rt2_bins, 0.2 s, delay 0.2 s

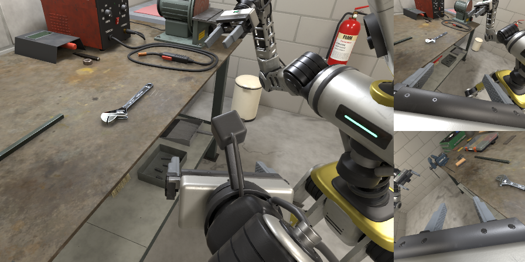R 223 -397 259, 80 40 -45, 31 -91 -27, 60. L 436 27 236, -32 -85 -41, -93 37 -3, 110. Camera 592 266 502, -36 -73 -59, -91 40 7

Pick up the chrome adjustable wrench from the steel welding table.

0 153 109 111 112 138 144 116 128 128 128 128 128 128 0
